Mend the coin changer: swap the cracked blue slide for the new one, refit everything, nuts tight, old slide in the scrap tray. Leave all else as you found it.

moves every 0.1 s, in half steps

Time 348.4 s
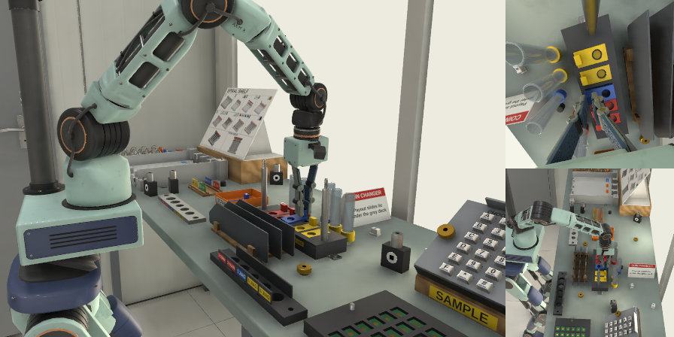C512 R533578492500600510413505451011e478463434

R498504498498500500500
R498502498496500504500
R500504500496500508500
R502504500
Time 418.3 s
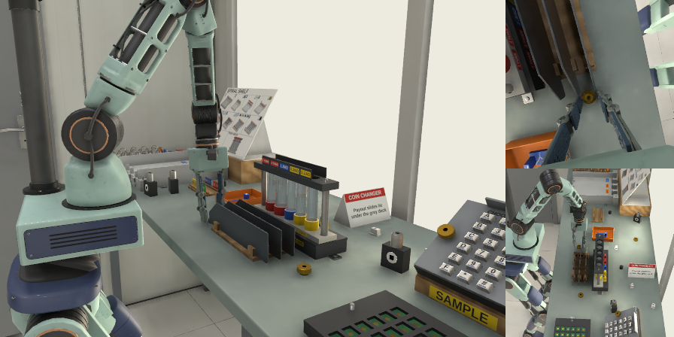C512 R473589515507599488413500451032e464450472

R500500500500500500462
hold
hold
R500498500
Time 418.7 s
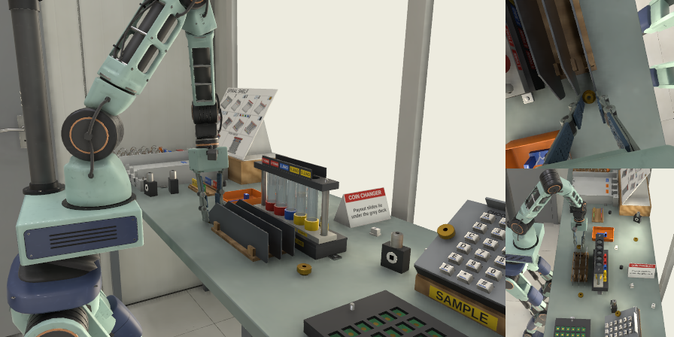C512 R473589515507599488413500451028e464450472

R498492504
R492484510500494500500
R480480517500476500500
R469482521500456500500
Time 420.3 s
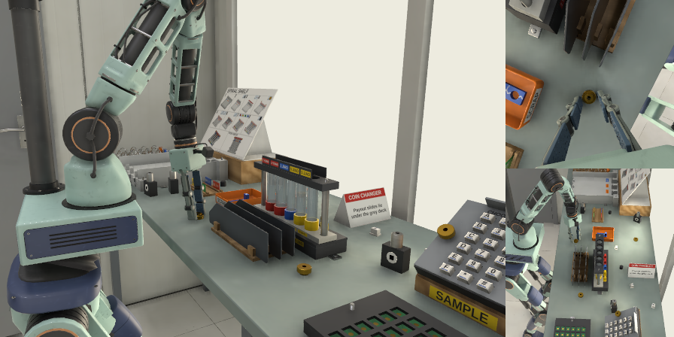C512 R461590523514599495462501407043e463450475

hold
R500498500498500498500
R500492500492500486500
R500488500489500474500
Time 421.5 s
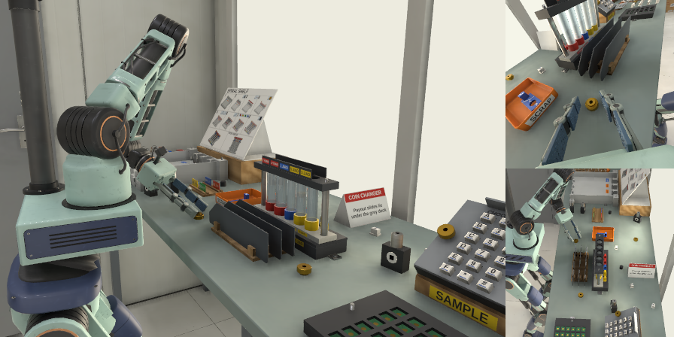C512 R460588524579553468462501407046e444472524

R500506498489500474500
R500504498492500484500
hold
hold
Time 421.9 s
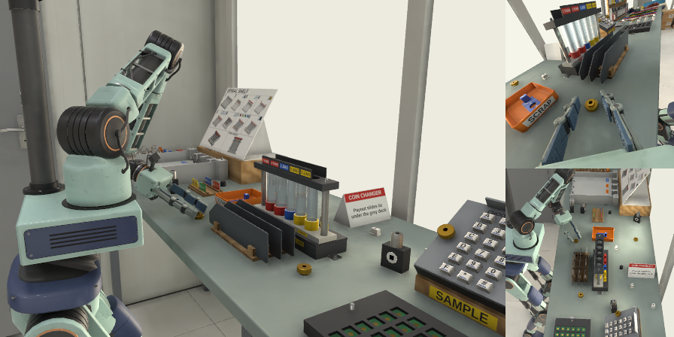C512 R460588524584543466462501407046e439481532

hold
R498506500
R496512502
R498510502
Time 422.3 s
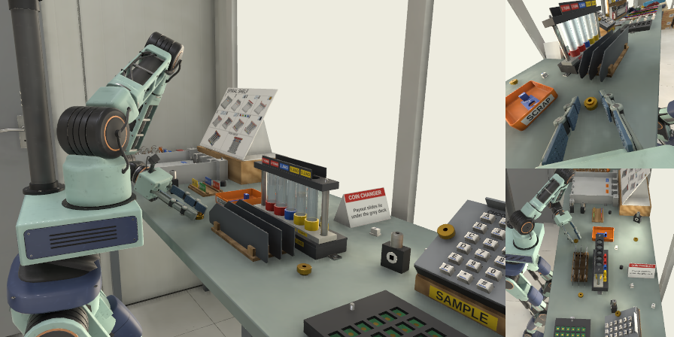C512 R459590524584543466462501407046e438482533

hold
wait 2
R500500500500500500460
R500500500500500500460
R500500500500500500460
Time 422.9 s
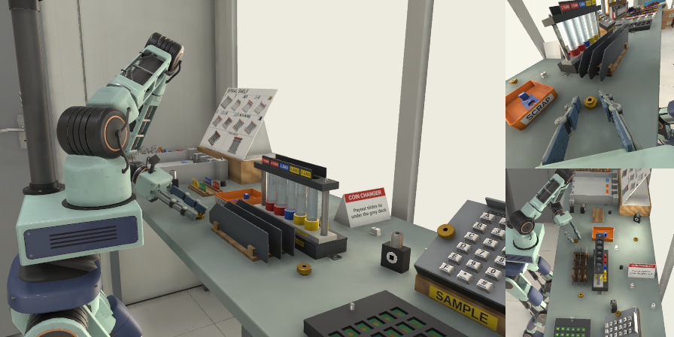C512 R459590524584543466462501407039e438482533

R500500500500500500461
hold
hold
R500492500500498504500
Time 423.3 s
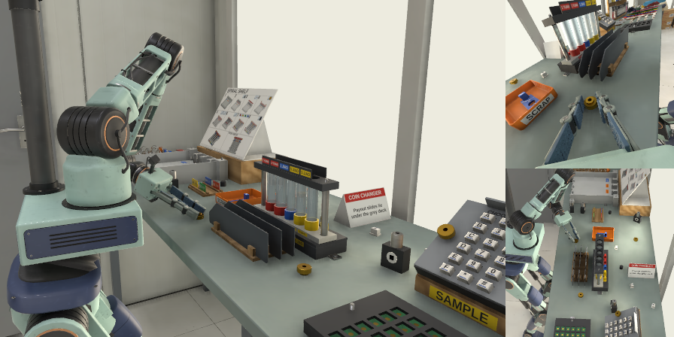C512 R459590524584543466462501407028e438482533

R500480498498498508500
R500468498492496516500
R500460500479492527500
R498460498465484539500
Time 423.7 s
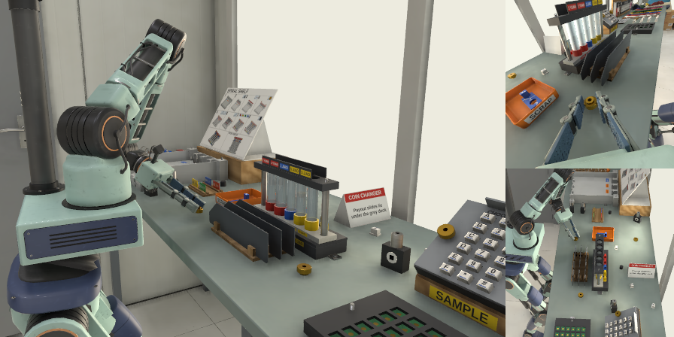C512 R459584524579551466467489406028e442473525

R498470496449476547500e552462445
R496482494437468550500e553488463
R496490496433462550500e547506479
R494496496433460550500e542518493
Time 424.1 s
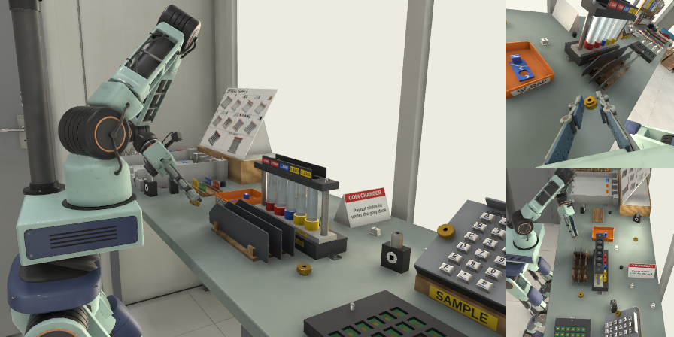C512 R458579523566561457500442419028e453468516

R494498496433460550500
R496500496437460552500
R496500496438458556500
R494502494440458560500e548538495
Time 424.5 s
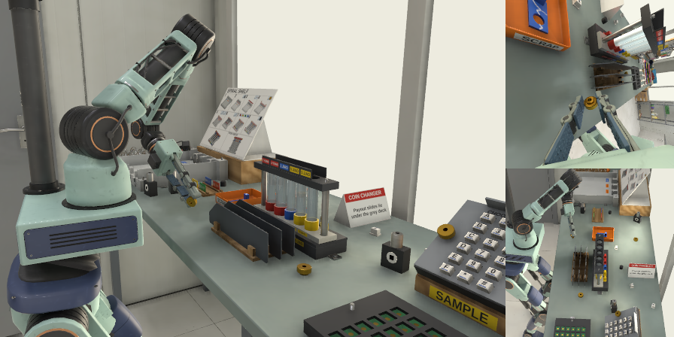C512 R457579522556562445548421461028e462474516

R494504494444458562500
R496508494446458565500e532530497
R494510496450460567500e524526501
R494514496456462567500
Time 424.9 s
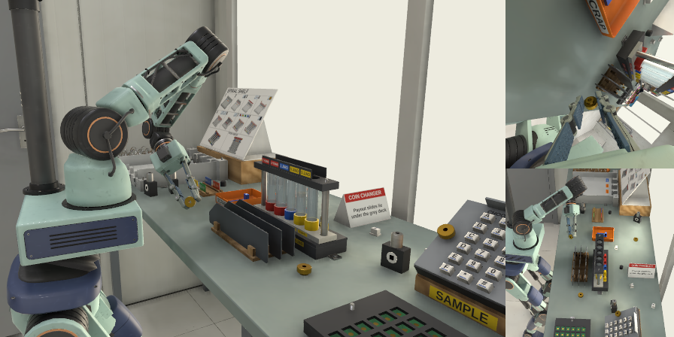C512 R456580520544561435586450511028e470482515

R496522494462462565500
R498526494468468555500
R498528498479478539500
R498528500487486526500
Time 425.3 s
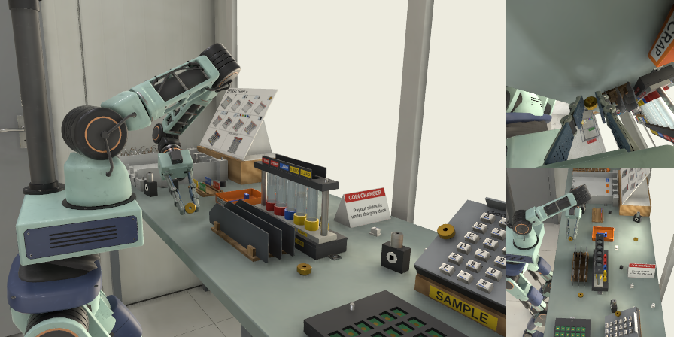C512 R455586519534561429592494539028e478492515

R498526500
R500520500500498502500
R500508500
hold
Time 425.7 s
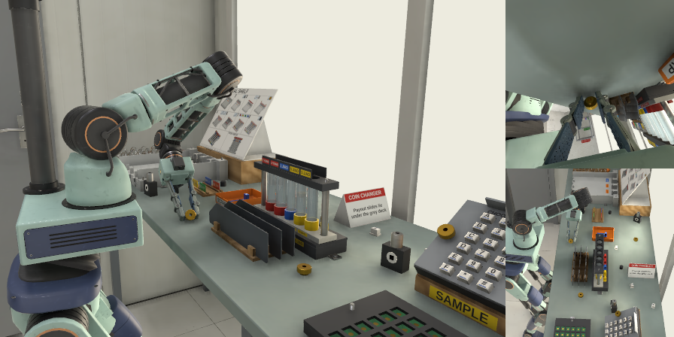C512 R455590519534561428591499542028e478496516

hold
hold
R500500500500500500518
hold
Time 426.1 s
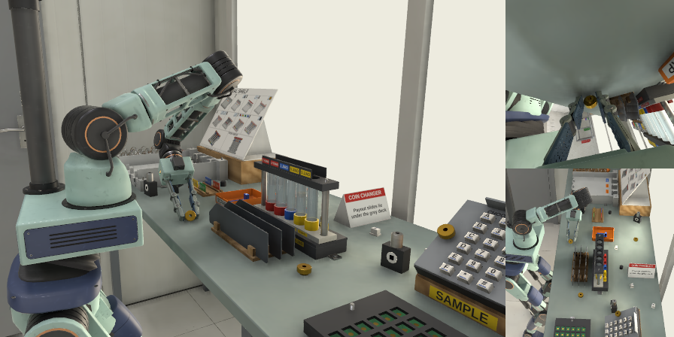C512 R455590519534561429591499542034e478495516

hold
hold
hold
hold
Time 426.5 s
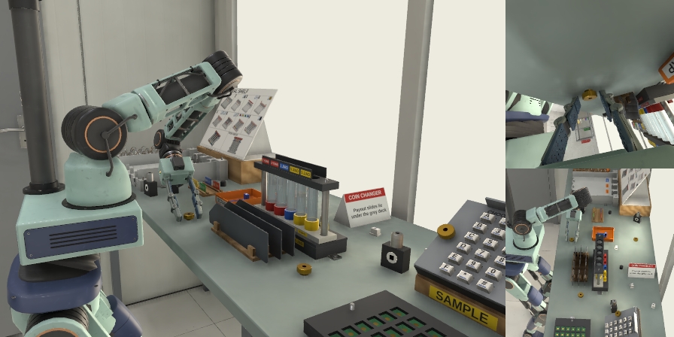C512 R455590519534561429591499542046e478495516

R500492498502500500500
R500480498506500502500
R500470498512504502500
R502464500522510501500
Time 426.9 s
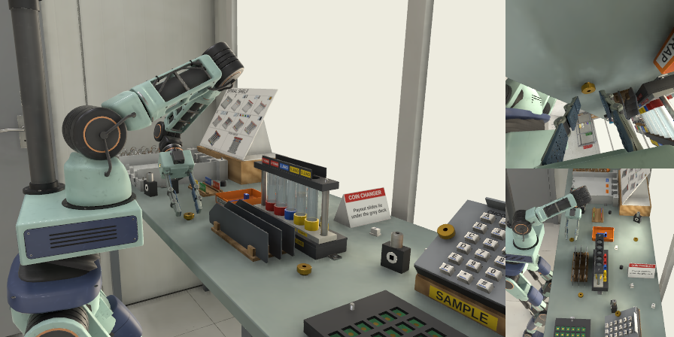C512 R455585519531567432592497540046e479490512

R502466500534520493500
R500470498542534485500e510428420
R500480498547550479500
R502488498549564477500
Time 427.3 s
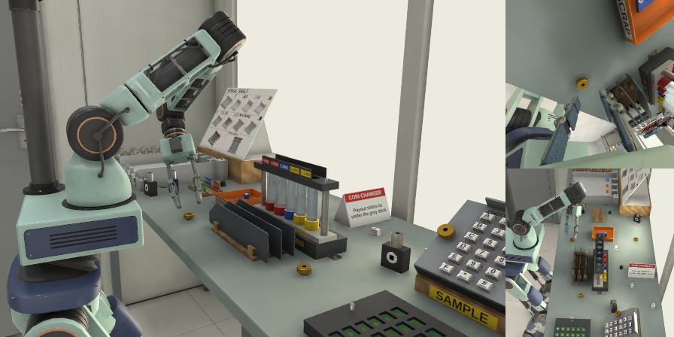C512 R455580519523583450597477507046e481475496

R502492498551574477500
R502498498551582477500
R500502498547588481500
R500504500540588487500e466450425
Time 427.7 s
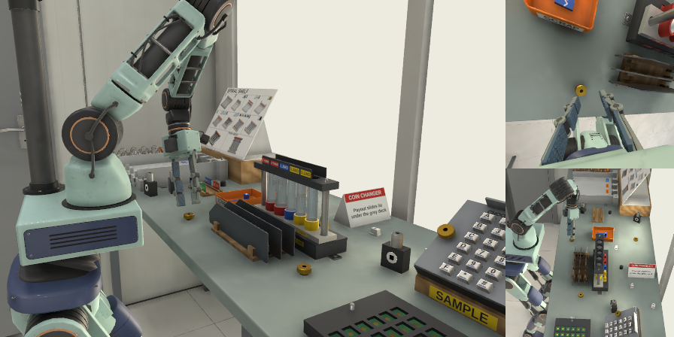C512 R456579518513595473575472440046e475459477

R500504500536588491500
R500506500534586495500
R500508500530584499500
R502508498524576503500
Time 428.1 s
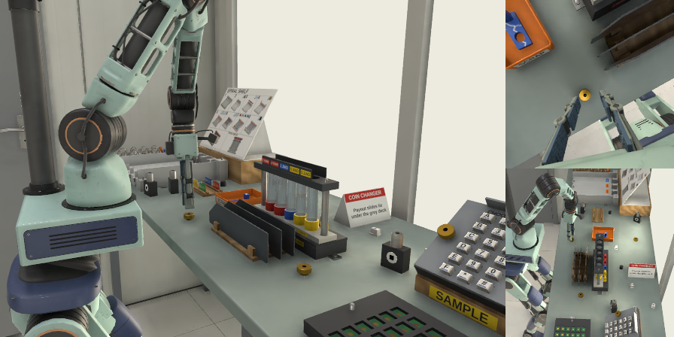C512 R456581518504600492521491403046e465450464

R502508498520564505500
R500508498514546504500
R500506500508528502500
hold
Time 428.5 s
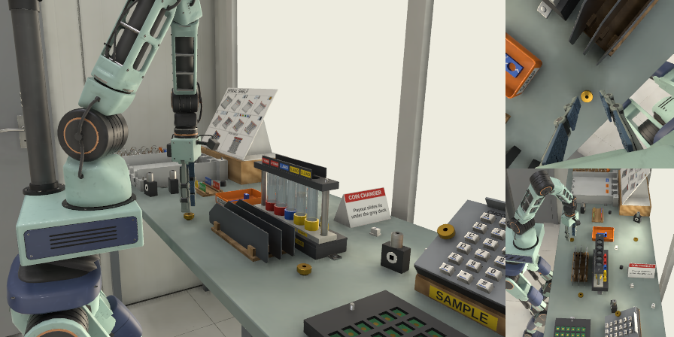C512 R456582518501600500491500400046e460446460

hold
R498512506
R498524514
R500528512500500502500
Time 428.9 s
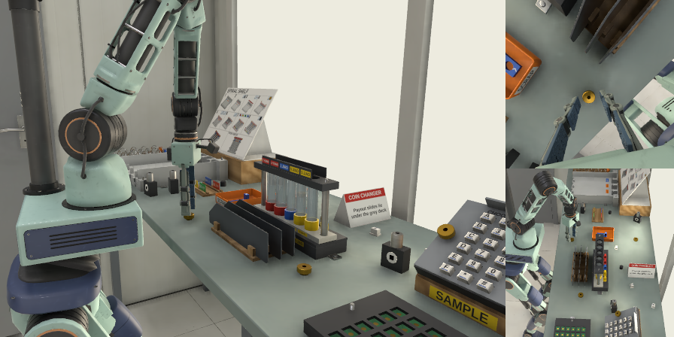C512 R456586520501600500491500400046e462448463

R500524504
R500514500
hold
hold
hold
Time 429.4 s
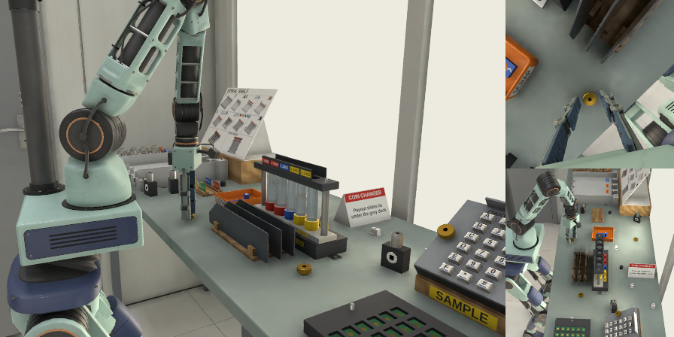C512 R456588520500600500491500400046e465450466

R500500500500500500460
R500500500500500500460
R500500500500500500460
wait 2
R500500500500500500460
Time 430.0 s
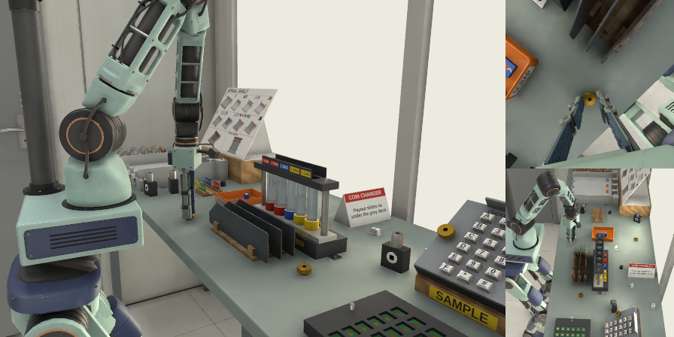C512 R456588520500600500491500400028e465450466

R500500500500500500470
hold
R500492500
R500480500
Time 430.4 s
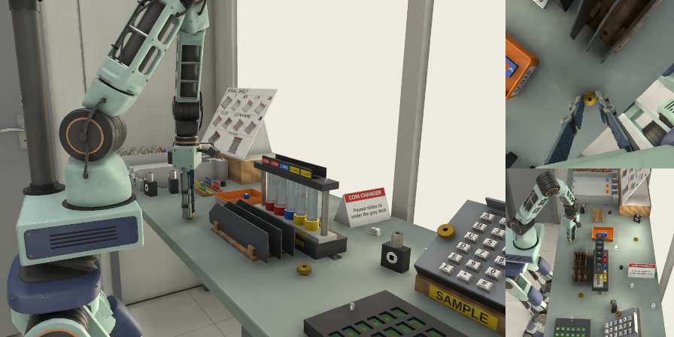C512 R456587520500600500491500400028e464449465

R508464498
R520450499500498500500e485488456
R538440497e490492444
R558434496500498500500
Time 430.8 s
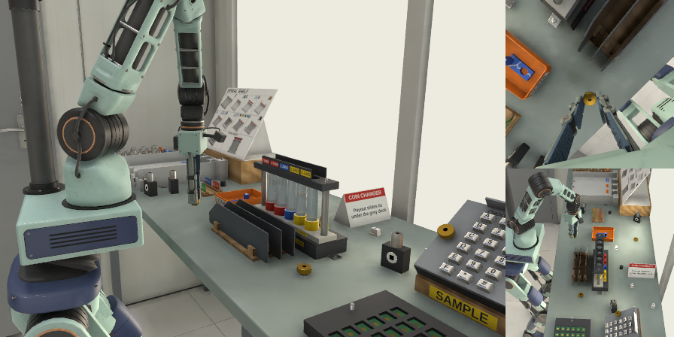C512 R462575519500600500492500400028e461447456

R570428496500496500500
R574426496498494500500
R576426494
R574428494500496500500
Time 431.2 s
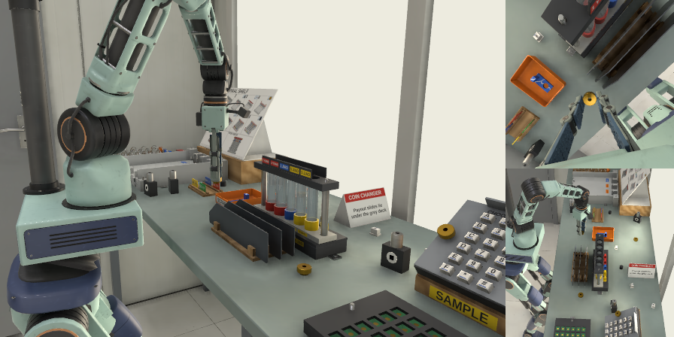C512 R478559518500600500495500400028e460447444

R576426496
R574430496500496500500
R574430496498494498500
R572432494498496498500
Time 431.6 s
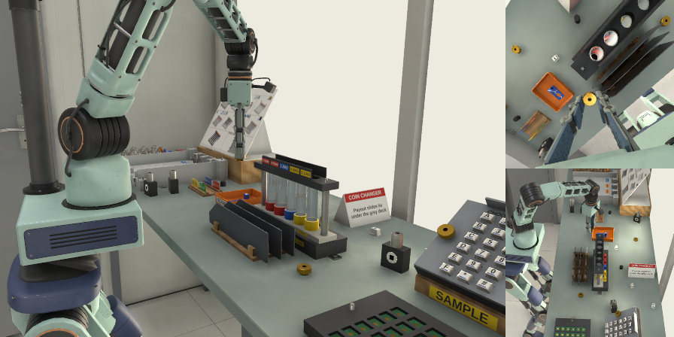C512 R494543517500600500499500400028e462449439

R568444496500496500500
R562464498500496500500
R554486498
R538510499
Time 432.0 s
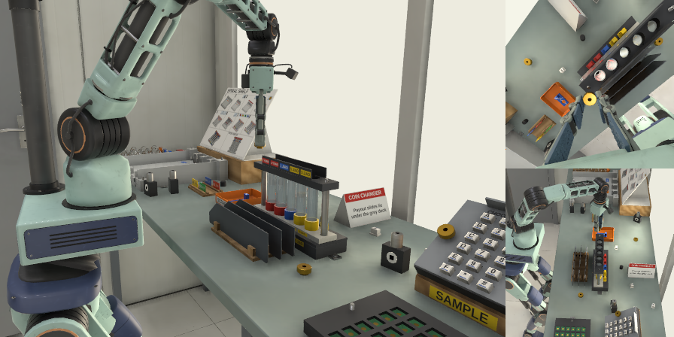C512 R507537516500600500501500400028e467452439

R524526499500498498500
R510532498
R500524500
R498510500
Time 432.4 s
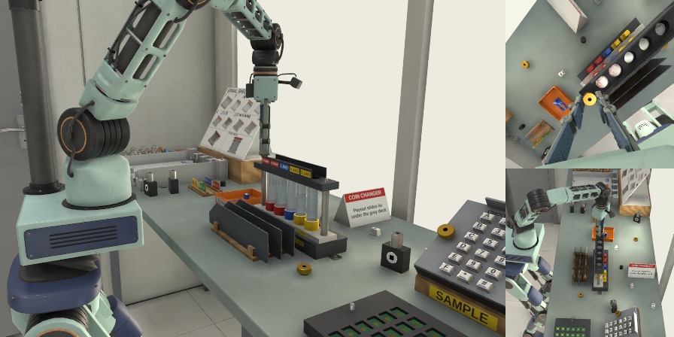C512 R508543516500600500502500400028e470454439

hold
R500500500
hold
hold
R500504500
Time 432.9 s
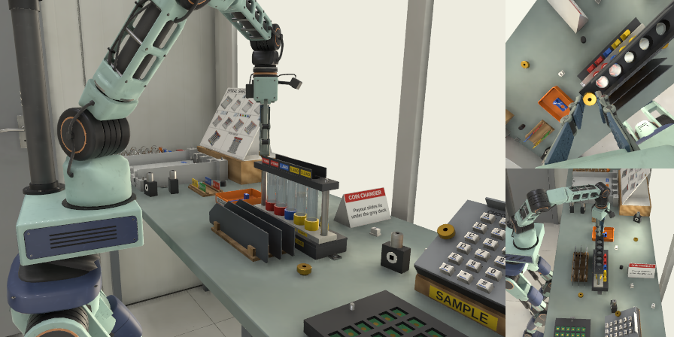C512 R509543516500600500502500400028e470454439

R500508500
R500510500
R500508500
R500504500
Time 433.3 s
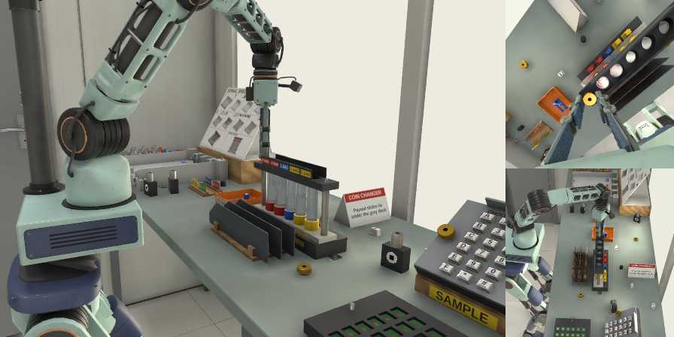C512 R509544516500600500501500400028e471455440

R500502500
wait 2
R500502500500548500500
R500502500500598500500
R500502500498616500500e459468533
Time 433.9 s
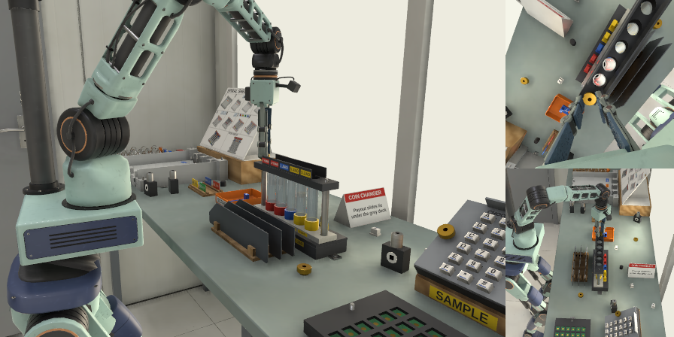C512 R509544516500600500466500406028e466451443

R500502500498614500500
R500502500498616500500
R500502500498614500500
R500502500498616500500e471482531
